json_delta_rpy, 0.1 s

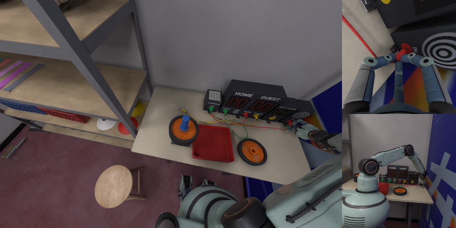R 513 -505 819, 71 -12 -70, 36 -79 49, 10, tips 0 -17 147, 12 6 144, -8 4 146. Base. Camera 36 224 1506, 51 10 -86, 20 -98 0

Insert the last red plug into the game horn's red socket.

{"arm": {"position": {"x": 3.0, "y": 0.5, "z": 0.2}, "grip": 0.00}}
